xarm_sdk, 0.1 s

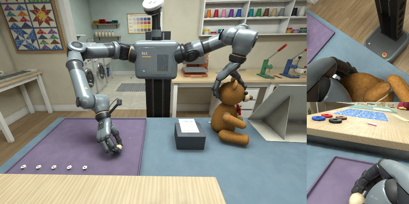R 620 -112 27, 2 50 -87, 100 -4 0, 21, tips 16 28 123, 25 66 125, 6 67 124, -13 40 60. L 413 378 224, 4 43 -90, 18 89 43, 96, tips 16 13 121, 29 -103 123, 6 -107 124, -17 -99 121. Base. Camera 1102 101 469, -90 -11 -42, -11 99 -2
right.set_servo_cartesian([620.2, -112.3, 26.6, -180.0, -29.8, 87.7])
right.set_gripper_position(188)
right.move_thumb(15.7, 28.3, 123.0)
right.move_index(25.2, 65.6, 124.9)
right.move_middle(5.6, 66.5, 124.1)
right.move_ring(-13.3, 40.3, 59.6)
left.set_servo_cartesian([412.9, 378.3, 223.8, 154.7, -2.1, 169.6])
left.set_gripper_position(850)
left.move_thumb(16.4, 12.8, 121.5)
left.move_index(28.8, -103.3, 123.4)
left.move_middle(5.6, -106.9, 123.6)
left.move_ring(-17.2, -98.5, 121.3)
base.move(0.0, 0.0, 0.0)

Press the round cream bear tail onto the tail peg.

right.set_servo_cartesian([619.9, -112.4, 26.9, -180.0, -29.8, 87.7])
right.set_gripper_position(57)
right.move_thumb(20.9, 60.4, 110.0)
right.move_index(23.2, 45.7, 117.9)
right.move_middle(5.6, 49.5, 117.1)
right.move_ring(-13.3, 41.3, 56.8)
left.set_servo_cartesian([412.6, 377.9, 225.4, 154.7, -2.1, 169.6])
left.set_gripper_position(768)
left.move_thumb(17.0, -33.2, 121.5)
left.move_index(25.8, -64.8, 124.6)
left.move_middle(3.6, -80.7, 123.6)
left.move_ring(-13.2, -90.2, 122.2)
